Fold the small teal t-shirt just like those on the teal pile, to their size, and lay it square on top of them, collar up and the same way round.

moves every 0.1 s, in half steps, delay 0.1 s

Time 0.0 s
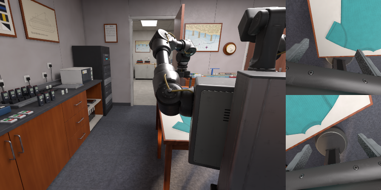C516 R656564441500600500595500468110e680463387 L571557500500600500595500468110e527481455

hold
L504494509504500499500
L511486526508502498500
L519478543511504495500
L524474554513504495500
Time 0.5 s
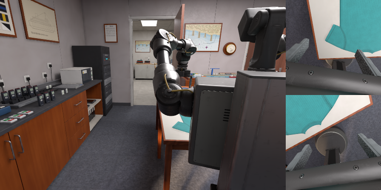C516 R656564441500600500595500468110e680463387 L573555504501600503594500467110e528481455

L528470561517504494500
L531466566519506493500
L533464572521506493500
L533464574520506491500
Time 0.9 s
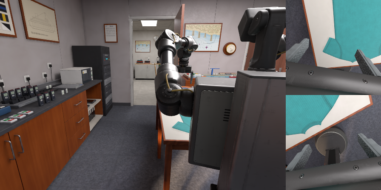C516 R656564441500600500595500468110e680463387 L579548517506599515593499463110e535481455

L532462576522506490500
L533462574523506492500
L530464569521504493500
L528466563519504493500
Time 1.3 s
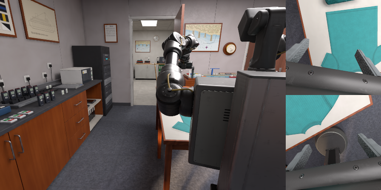C516 R656564441500600500595500468110e680463387 L586540533514595529591500459110e545484456

L525474556515504494500
L521476548513502495500
L514484531509502496500
L507492513
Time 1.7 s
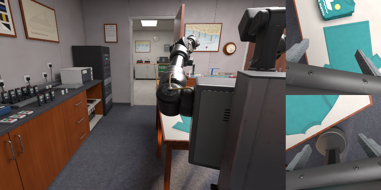C516 R657564441500600500595500468110e680463387 L591535544518591538590500457110e556490457

hold
L500498500
hold
hold
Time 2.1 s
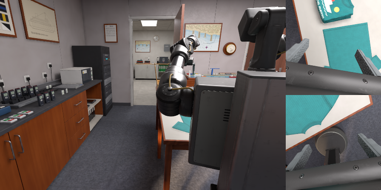C516 R656564441500600500595500468110e680463387 L591534545519590539590500457110e557491457

L493506489498500500500
L482514471497500503500
L472518454493502504500
L466520441491502504500
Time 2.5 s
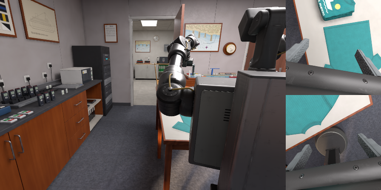C516 R657564441500600500595500468110e680463387 L589536541518591537590500456110e552489457

L464524433491502504500
L463526427489502505500
L457530422487502505500
L454534417485502508500
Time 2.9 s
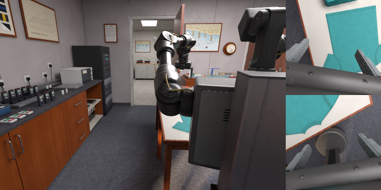C516 R656564441500600500595500468110e680463387 L581542526515594531589500455110e534483457

L453536413485502508500
L450536410485502506500e428492485
L450538408483504506500e432494482
L450536408484504508500e441490478
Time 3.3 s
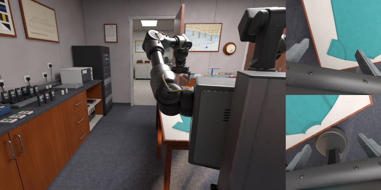C516 R656564441500600500595500468110e680463387 L571549508511597522588501453110e516482455

L450536410485502508500e445490477
L452536409484502508500e446498481
L453536413483502506500e451506488
L454534419485502506500e454508489
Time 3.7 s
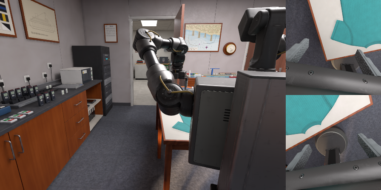C516 R656564441500600500595500468110e680463387 L561557489506599512587501451110e504481450

L458530426487502505500e460508490
L462526433487500507500
L468524440489500507500
L473520449491502504500
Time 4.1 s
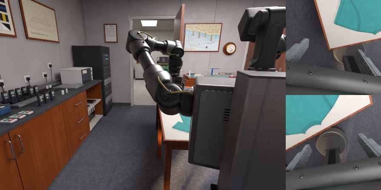C516 R656564441500600500595500468110e680463387 L552563474501600504587501450110e494483448

L481514466492502502500
L492506485
hold
L502500500
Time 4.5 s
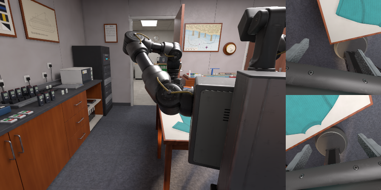C516 R656564441500600500595500468110e680463387 L548565468500600501586500449110e490484447

hold
B500500502
B500500507
B500500514
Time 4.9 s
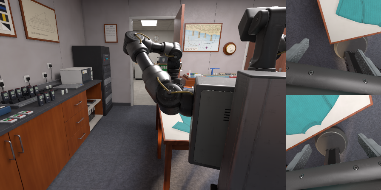C516 R656564442500600500595500468110e680463387 L548565467500600500586500450110e490484447

B500500522
B500500529
L498500499 B500500536
B500500541
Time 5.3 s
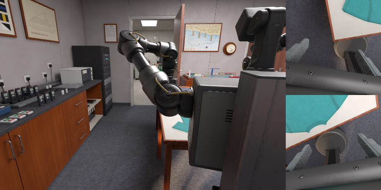C516 R649564446500600500597500475110e677463393 L539565464500600500590500456110e484484441

R498500500 B500500547
L498498500500498500500 B500500553
B500500558
R498498499 B500500563
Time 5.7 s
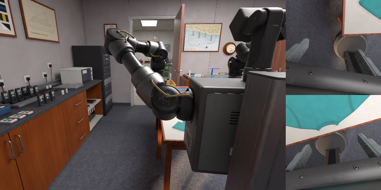C516 R633564455500600500599500490110e669463405 L521565456500600500596500471110e471484426

L500500498 B500500568
B500500572
R500500500 B500500577
L500500498 B500500579
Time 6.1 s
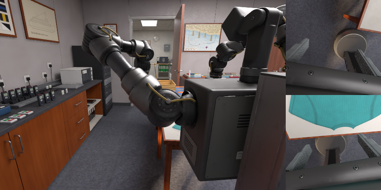C516 R608564462500600500599500511110e655462421 L499565440500600500600500491110e457484401

B500500581
B500500582
B500500583
B500500584
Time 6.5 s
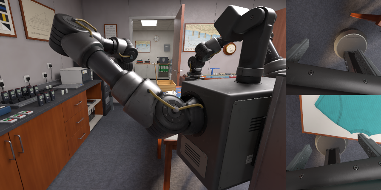C516 R578564464500600500594500535110e633463435 L478565416500600500599500516110e446484368

B500500585
B500500584
B500500582
B500500580
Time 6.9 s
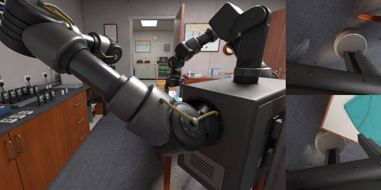C516 R547564458500600500582500557110e608463445 L462565386500600500591500540110e444484332

B500500577
B500500575
B500500571
B500500567
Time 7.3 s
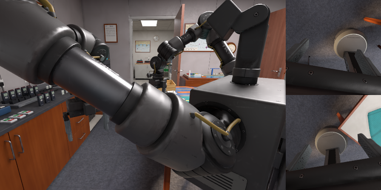C516 R521564446500600500566500575110e584463447 L456565357500600500580500560110e451484299

B500500562
B500500557
B500500551
B500500546
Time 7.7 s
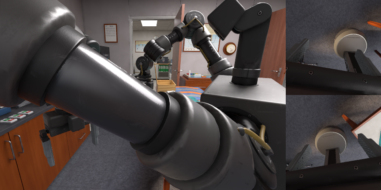C516 R504564433500600500552500586110e564463445 L455565333500600500567500574110e462484274

L500500502 B500500540
R502500501 B500500534
B500500526
L500498502 B500500519
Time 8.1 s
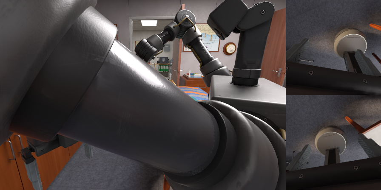C516 R494564423500600500541500591110e551463442 L457565318500600500558500581110e471484260

B500500512
R500500502 L501500504
hold
hold
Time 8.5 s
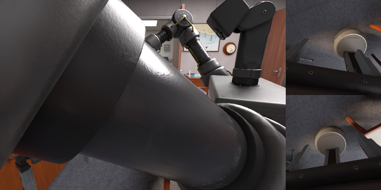C516 R492564420500600500539500592110e548463440 L458565315500600500556500583110e474484255

L500498500500502500500
hold
hold
hold
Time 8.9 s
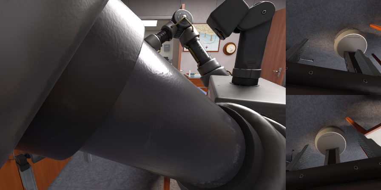C516 R492564420500600500539500592110e548463440 L458565315500600500557500582110e474484255

hold
B507500500
B519500501
B534500502
B546500503
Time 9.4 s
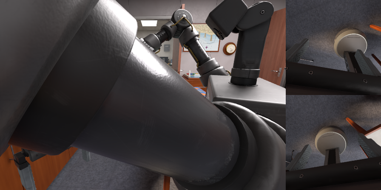C516 R490563421499600500539500592110e544462442 L456564316499600500557500582110e471484257

B555500503
B558500503
B558500503
B554500503
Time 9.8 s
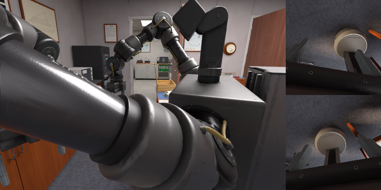C516 R467564430500600500538500592110e523463450 L434565324500600500556500583110e451484265

B547500503
B536500502
B523500501
hold
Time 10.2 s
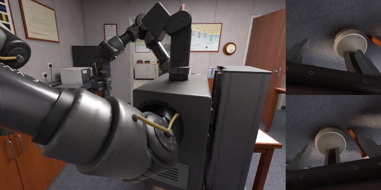C516 R447564437500600500537500593110e503463457 L415565331500600500555500583110e433484271

hold
B500500500
B502500500
B504500500
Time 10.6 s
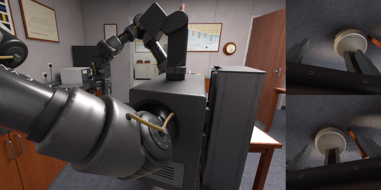C516 R446563437500600500537500593110e501462458 L414565331499600500555500583110e431484272

B505500500
B505500500
B505500500
B506500500
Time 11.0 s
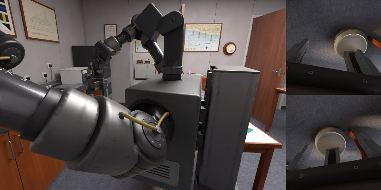C516 R443564438500600500537500593110e499463459 L411565332500600500555500583110e429484273

B508500501
B509500501
B509500501
B509500500
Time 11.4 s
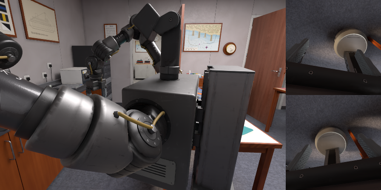C516 R440564439500600500537500593110e496463460 L409565333500600500555500583110e426484274

B509500500
B510500500
B510500501
B511500501
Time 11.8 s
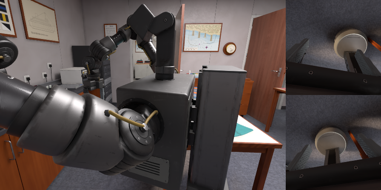C516 R437564441500600500537500593110e492463462 L405565334500600500555500583110e422484275

B511500501
B511500500
B511500500
B510500501
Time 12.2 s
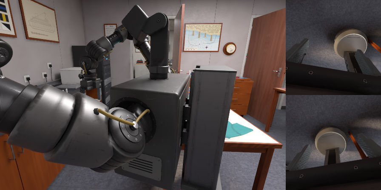C516 R432564442500600500537500593110e488463463 L401565336500600500555500584110e418484277

B510500501
B510500500
B510500500
B510500501
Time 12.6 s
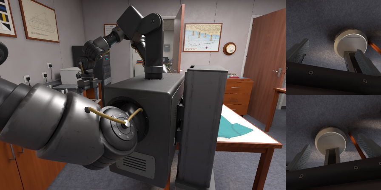C516 R428564444500600500537500593110e483463465 L397565337500600500555500584110e414484278

B509500501
B508500500
B508500500
B507500500
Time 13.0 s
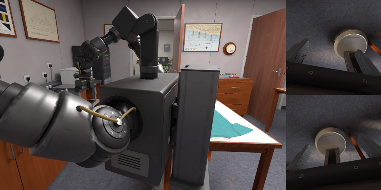C516 R424564445500600500537500593110e479463466 L393565339500600500555500584110e411484280

B506500500
B505500500
B505500501
B504500501
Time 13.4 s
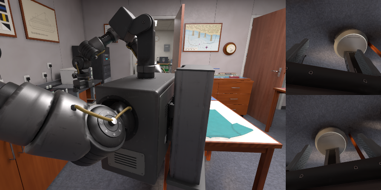C516 R421564446500600500536500593110e477463467 L390565340500600500555500584110e408484281

B503500500
hold
hold
hold
